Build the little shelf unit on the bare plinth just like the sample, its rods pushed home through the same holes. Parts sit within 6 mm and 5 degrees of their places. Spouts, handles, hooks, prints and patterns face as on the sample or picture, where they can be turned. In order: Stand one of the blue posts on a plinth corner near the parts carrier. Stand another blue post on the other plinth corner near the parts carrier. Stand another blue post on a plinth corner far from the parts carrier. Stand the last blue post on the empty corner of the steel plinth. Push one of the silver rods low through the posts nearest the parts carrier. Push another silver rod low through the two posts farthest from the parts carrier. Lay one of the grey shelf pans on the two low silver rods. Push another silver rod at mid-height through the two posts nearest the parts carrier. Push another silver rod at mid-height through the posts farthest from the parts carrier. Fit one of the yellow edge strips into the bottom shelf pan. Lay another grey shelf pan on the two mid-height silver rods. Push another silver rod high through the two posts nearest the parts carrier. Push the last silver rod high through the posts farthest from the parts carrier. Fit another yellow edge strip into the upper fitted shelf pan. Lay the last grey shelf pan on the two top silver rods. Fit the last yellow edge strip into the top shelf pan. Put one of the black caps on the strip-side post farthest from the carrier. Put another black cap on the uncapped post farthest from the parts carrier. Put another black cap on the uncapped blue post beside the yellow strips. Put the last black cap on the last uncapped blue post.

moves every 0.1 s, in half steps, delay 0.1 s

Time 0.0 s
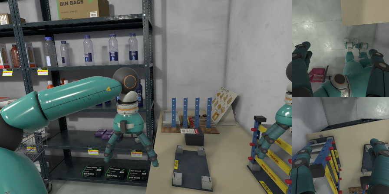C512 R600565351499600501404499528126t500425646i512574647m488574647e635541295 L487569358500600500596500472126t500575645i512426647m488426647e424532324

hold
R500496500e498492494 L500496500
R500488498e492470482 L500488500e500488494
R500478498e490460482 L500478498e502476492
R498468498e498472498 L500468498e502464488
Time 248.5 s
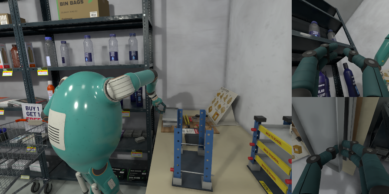C512 R536608598548585521412547510000t500493645i512510646m488507646e509521520 L416552576551417523572527436012t500515646i512486647m488486647e317588537

hold
hold
hold
hold
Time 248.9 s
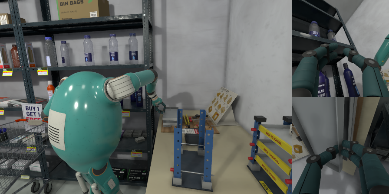C512 R536608598548585521412547510000t500493645i512510646m488507646e509521520 L416552575551417523572527436012t500515646i512486647m488486647e317588537

R498498498
hold
hold
hold
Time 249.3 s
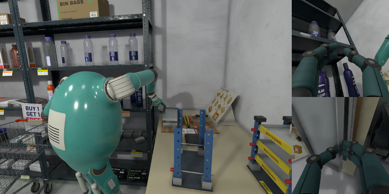C512 R536608598548585521412547510000t500493645i512510646m488507646e509521520 L416552576551417523572527436012t500515646i512486647m488486647e317588537

R498480490498496496500
R493460476498490498500
R489436462498484498500t500526484e537422461
R487420450498478498500
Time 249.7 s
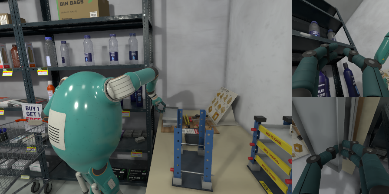C512 R535603594547585524412547506000t500493645i512510646m488507646e514511516 L416552576551417523572527436012t500515646i512486647m488486647e317588537

R485408444500476498500
R485402444500474498500
R483404442498474498500
R483404442498474498500
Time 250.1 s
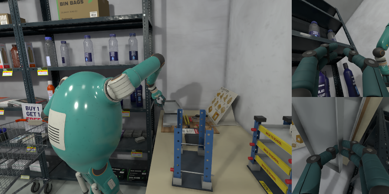C512 R532584583542585532412547490000t500493645i512510646m488507646e522490500 L416552576551417523572527436012t500515646i512486647m488486647e317588537

R485402442498474498500e520428411
R485404444498474498500e516436410
R485406446498474498500e512446412
R487414450498476498500e512460416
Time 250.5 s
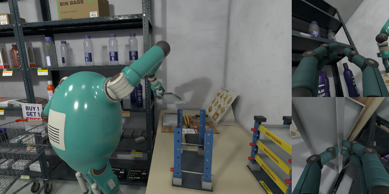C512 R529563571535585540416547473000t500493645i512510646m488507646e526477481 L416552575552417523572527436012t500515646i512486647m488486647e317588537

R489430462500482498500e506472434
R493454476500488496500e503484458
R496478488e502494482
R498490496498498498500e500496492
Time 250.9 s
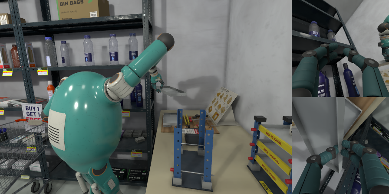C512 R527551563530585544420547463000t500493646i512510646m488507646e528473470 L416552575551417523572527436012t500515646i512486647m488486647e317588537

R500496500e498496498
R500492502502500498500e494492498
Re496496502
hold
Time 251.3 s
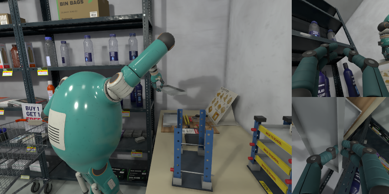C512 R527551563529585543420546462000t500492646i512510646m488507646e528473470 L416552575552417523572527436012t500515646i512486647m488486647e317588537

hold
B497499493
B493496482
B487494469
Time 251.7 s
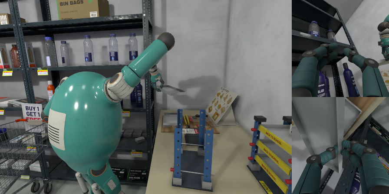C512 R528551561530585543419547464000t500492646i512510646m488507646e527473466 L417552575552417522571527435012t500515646i512486647m488486647e318588538

R500496494502500496500 B482492457
B477490446
B474488438
B471487431
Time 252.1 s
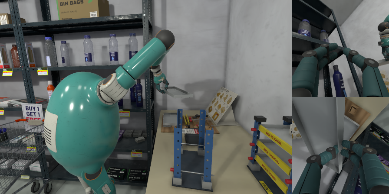C512 R536551537536585539415547475000t500493646i512510646m488507646e521473440 L428552566554417515562527426012t500515646i512486647m488486647e325588543

Rt500526482i500482492m500481490 B469486427
B468486424
B468487425
B469487427
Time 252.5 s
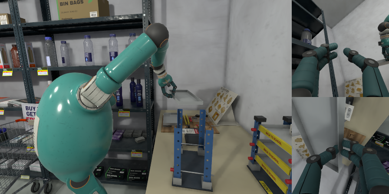C512 R541551495544585530412547495000t500493645i512510646m488507646e505473404 L442552547556417502544527414012t500515646i512486647m488486647e338588548

B472488432
B474489437
B478490446
B483492458
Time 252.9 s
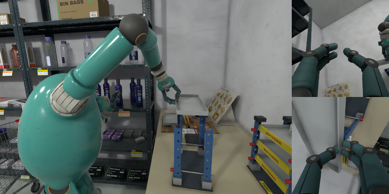C512 R538551458549585521413547512000t500493645i512510646m488507646e486473377 L451552529555417491526527407012t500515646i512486647m488486647e349588551

B487494470
B492496482
hold
hold
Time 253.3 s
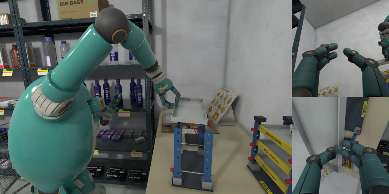C512 R534551443550585517414547519000t500493645i512510646m488507646e478473369 L454552521555417487518527405012t500515646i512486647m488486647e352588551

hold
hold
hold
R496502484
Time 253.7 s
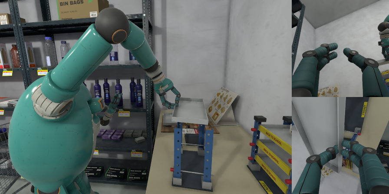C512 R535551444550585517414547519000t500493645i512510646m488507646e478473369 L454552521555417487518527405012t500515646i512486647m488486647e352588551

R495510472500498498500
R497520476
R498524486
R498516496
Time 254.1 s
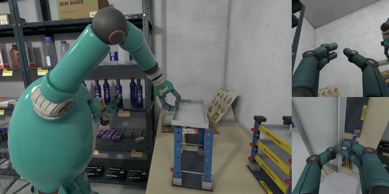C512 R534554439550585518414547519000t500493645i512510646m488507646e478475365 L454552521555417487518527405012t500515646i512486647m488486647e352588551

hold
hold
hold
hold
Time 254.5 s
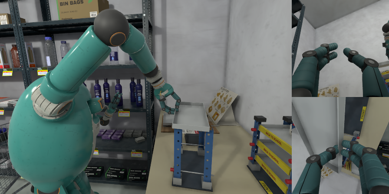C512 R534556439550585518414547519000t500493645i512510646m488507646e479475365 L454552521555417487518527405012t500515646i512486647m488486647e352588551

hold
R502494502
hold
hold
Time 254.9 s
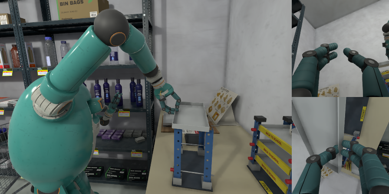C512 R535555439550585518414547519000t500493645i512510646m488507646e479475365 L454552521555417487518527405012t500515646i512486647m488486647e352588551

hold
R506498512494498496500
R515498526490496496500
R517500532488496494500
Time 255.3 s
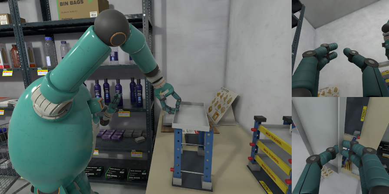C512 R536556441550585516414548517000t500493645i512510646m488507646e480475369 L454552521555417487518527405012t500515646i512486647m488486647e352588551

R515500528488496494500
R508498516
R502494506
hold
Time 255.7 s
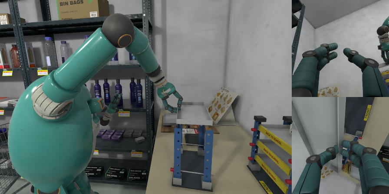C512 R538556446551585513414550512000t500493645i512510646m488507646e482476375 L454552521555417487518527405012t500515646i512486647m488486647e352588551

hold
R498502500498504500500
R496510500496508502500
R496512500496508502500
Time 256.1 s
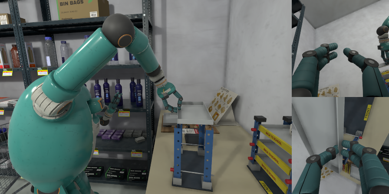C512 R538557446551585512414549514000t500493645i512510646m488507646e482476376 L454552521555417487518527405012t500515646i512486647m488486647e352588551

R498512500
R498510500
R498510500e500498508
Re498496506
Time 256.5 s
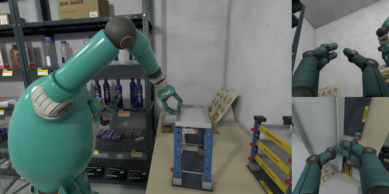C512 R538560446550586509414548516000t500493645i512510646m488507646e483477378 L454552521555417487518527405012t500515646i512486647m488486647e352588551

hold
hold
hold
R502496496496500498500
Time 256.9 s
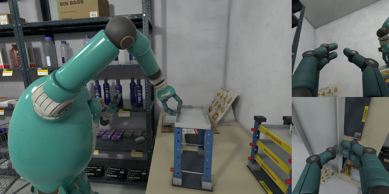C512 R538561446550586510414548516000t500493645i512510646m488507646e483477378 L454552521555417487518527405012t500515646i512486647m488486647e352588551

R504496492494500496500
R502502494
R500508498
R498512500
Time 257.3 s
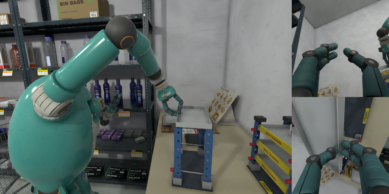C512 R538561445550586508414549515000t500493645i512510646m488507646e483477378 L454552521555417487518527405012t500515646i512486647m488486647e352588551

R498512500
hold
R500498500
hold
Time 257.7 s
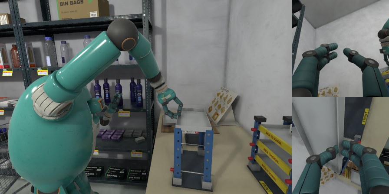C512 R538564445550586508414549515000t500493645i512510646m488507646e484478379 L454552521555417487518527405012t500515646i512486647m488486647e352588551

R500496500
R500500500
R500514500
R498530500e506506512
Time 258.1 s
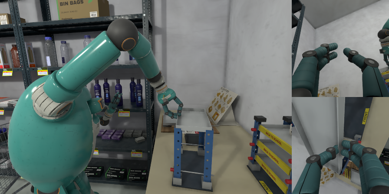C512 R539564445550586508414549515000t500493645i512510646m488507646e485478379 L454552521555417487518527405012t500515646i512486647m488486647e352588551

R498544500e512514518
R498550500e514518518
R498556500e516522520
R498554500e516524520
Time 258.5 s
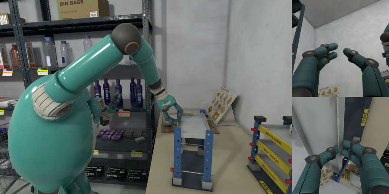C512 R538575445550586508414549515000t500493645i512510646m488507646e488483382 L454552521555417487518527405012t500515646i512486647m488486647e352588551

R498556500e522534513
R498556500e528548501
R500554500e524548503
R500552500498500496500e518538512
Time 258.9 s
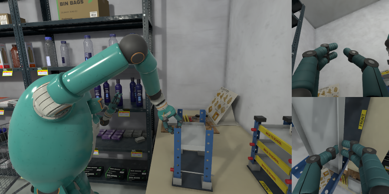C512 R538588445550586508414548515000t500493645i512510646m488507646e493492384 L454552521555417487518527405012t500515646i512486647m488486647e352588551

R498554500e516536518
R496560500e518540518
R500552500e514536516
R500554498m500482492e512538516
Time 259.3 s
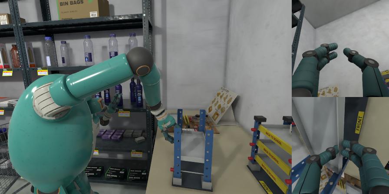C512 R538601445551586508414549515000t500493645i512510646m488507645e497501387 L454552521555417487518527405012t500515646i512486647m488486647e352588551

R500548500e510536514
R500538500e508530510
R498526500e506522508
R498514500e504512506
